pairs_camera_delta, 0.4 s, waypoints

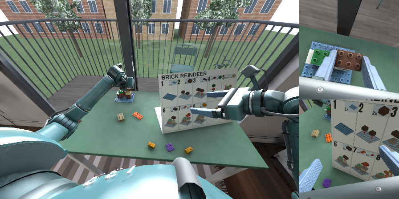R 199 10 372, -54 0 84, 73 -49 47, 110. L -143 -83 668, 5 16 99, 100 5 -6, 46. Base. Camera 482, 0 -75 -67

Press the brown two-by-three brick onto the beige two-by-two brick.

R: position x=+0 y=+0 z=+0 | L: position x=+1 y=+6 z=+2 rotation rx=+0.0 ry=-0.2 rz=+0.4 grip=-9 | base forward=+0 left=+0 turn_left=+0.0
